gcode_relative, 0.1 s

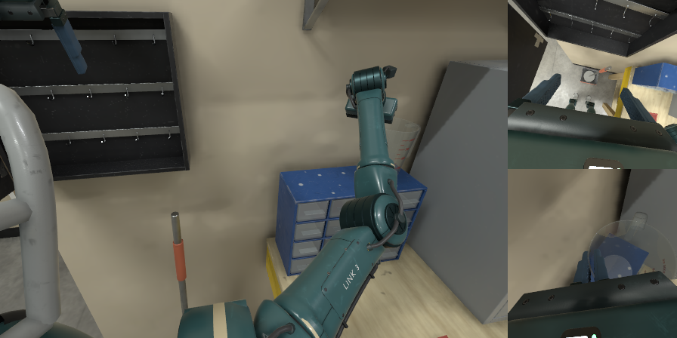R 566 -677 163, 52 -55 -66, -71 -71 3, 8. L 399 25 358, 42 0 -91, 0 -100 0, 110. Camera -64 -220 418, 85 -16 -50, -18 -98 1

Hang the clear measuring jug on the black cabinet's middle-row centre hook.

T1 G91 G1 X-9.6 Y17.1 Z3.2 A1.0 B-0.4 C3.7 S0.0
